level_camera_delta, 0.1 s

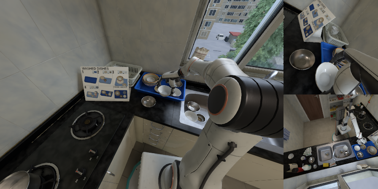R 194 524 578, -1 100 -1, -65 0 76, 109, tips 20 2 177, 34 132 179, 9 131 178, -15 61 79, -31 59 72. Base. Camera 1480, 0 71 70, 100 0 0

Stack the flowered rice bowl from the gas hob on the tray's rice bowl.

R549500526501509499485t500514501i499493501m500492500r500500500l501500500 B500500500
